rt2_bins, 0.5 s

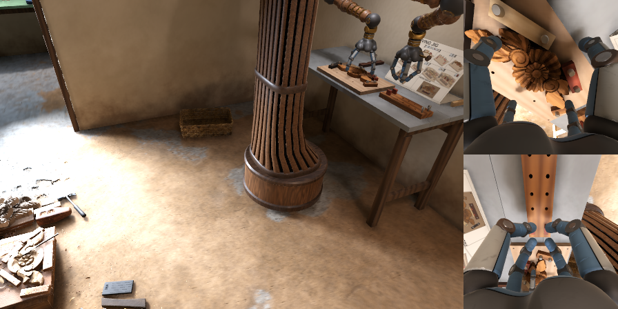R 447 -367 142, 0 0 -100, -71 70 0, 33, tips 0 -26 179, 26 0 178, 0 26 179, -26 0 179. L 476 -15 85, -1 2 -100, 100 1 -1, 191, tips 0 104 179, 106 0 179, 0 -106 179, -106 0 179. Base. Camera -1059 -1568 808, 31 75 -58, 93 -37 1

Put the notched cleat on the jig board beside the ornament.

0 128 128 128 128 128 128 212 128 128 128 128 128 128 128 128 128 128 128 128 169 155 135 127 127 218 50 128 122 128 113 128 128 128 142 128 142 128 128 128 128 128
